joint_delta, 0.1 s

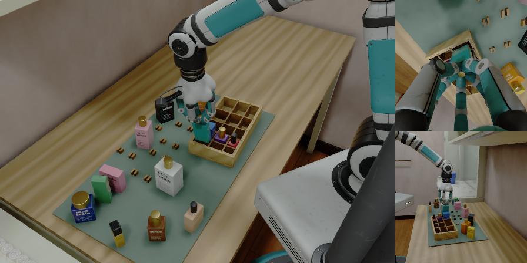R joints -34 12 117 -9 55 83, 439 222 915, 2 -14 -99, 73 -67 11, 7, tips 0 -11 145, 11 -3 146, 7 10 145, -7 9 145, -10 -3 146. Torso joints 581. Base. Camera -215 538 1545, 66 -31 -69, -42 -91 1

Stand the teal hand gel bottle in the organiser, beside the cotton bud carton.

R496507497501495504513t500523484i468510471m481473474r519474473l531510473 B500500500
